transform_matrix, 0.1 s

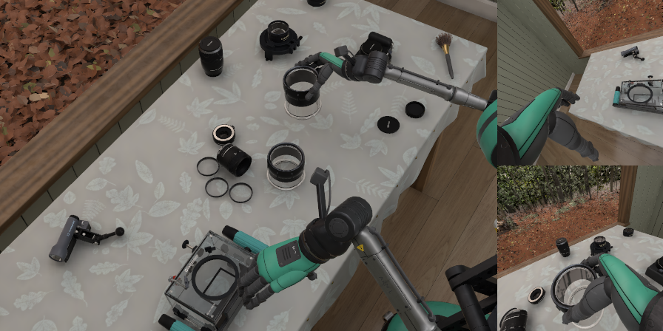R 371 -676 189, 74 0 -68, 0 -100 1, 96, tips 15 -9 124, 21 106 124, 3 101 126, -13 95 122, -28 96 106. L 584 15 444, 0 0 -100, -100 0 0, 96, tips 15 12 123, 21 -106 124, 4 -106 125, -13 -107 122, -28 -104 102. Camera 674 493 1446, -7 -59 -81, -98 18 -5
right matrix: 0.677 0.000 0.736 0.371 0.005 -1.000 -0.004 -0.676 0.736 0.007 -0.677 0.189; gripper: 0.096; thumb: 0.015 -0.009 0.124; index: 0.021 0.106 0.124; middle: 0.003 0.101 0.126; ring: -0.013 0.095 0.122; little: -0.028 0.096 0.106
left matrix: 0.001 -1.000 0.000 0.584 -1.000 -0.001 0.000 0.015 0.000 0.000 -1.000 0.444; gripper: 0.096; thumb: 0.015 0.012 0.123; index: 0.021 -0.106 0.124; middle: 0.004 -0.106 0.125; ring: -0.013 -0.107 0.122; little: -0.028 -0.104 0.102

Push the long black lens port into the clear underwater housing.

right matrix: 0.677 0.005 0.736 0.372 0.009 -1.000 -0.001 -0.674 0.736 0.007 -0.677 0.190; gripper: 0.083; thumb: 0.018 0.034 0.126; index: 0.019 0.081 0.129; middle: 0.005 0.085 0.125; ring: -0.012 0.093 0.122; little: -0.028 0.097 0.107
left matrix: 0.001 -1.000 0.000 0.584 -1.000 -0.001 -0.001 0.016 0.001 0.000 -1.000 0.444
